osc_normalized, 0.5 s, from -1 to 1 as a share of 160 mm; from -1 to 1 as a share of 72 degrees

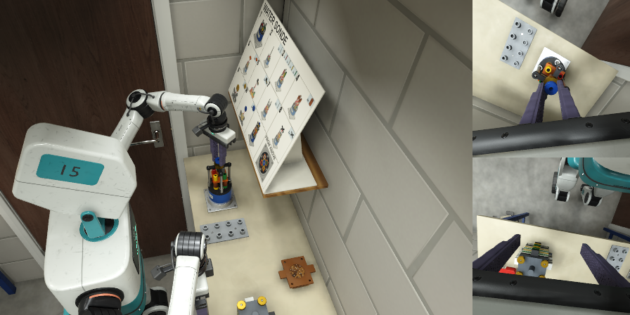R 295 -195 262, 0 0 -100, 0 100 0, 128. L 466 311 239, 0 1 -100, -56 83 0, 26. Base. Camera 280 -642 1254, 18 67 -72, 97 -25 1

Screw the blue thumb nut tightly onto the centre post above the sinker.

[0.000, 0.000, 0.000, 0.000, 0.000, 0.000, -1.00, 0.003, 0.002, -0.003, 0.000, 0.002, -0.717, 0.44, 0.000, 0.000, 0.000]
